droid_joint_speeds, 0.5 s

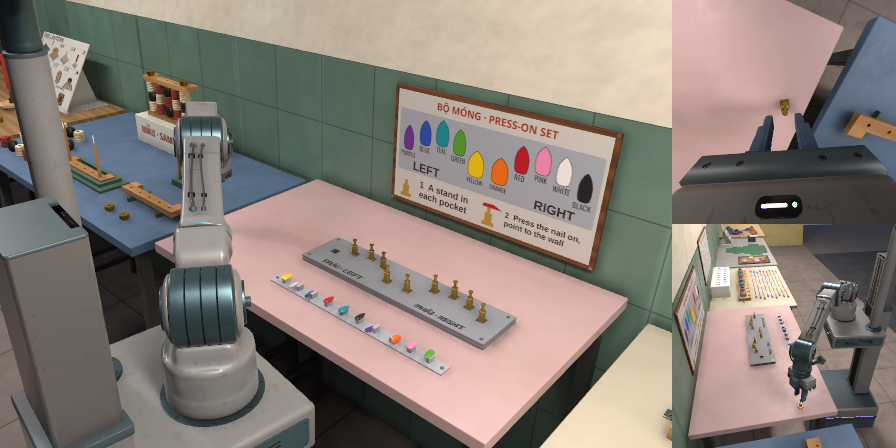R joints -60 65 4 42 -4 74 31, 397 620 894, 0 0 -100, -53 85 0, 30. Torso joints 500. Base. Camera -280 -731 1581, 56 69 -45, 78 -63 1

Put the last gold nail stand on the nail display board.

[0.00, 0.01, 0.00, 0.00, 0.00, -0.02, 0.00, 0.73, 0.000, 0.000, 0.000, 0.000]
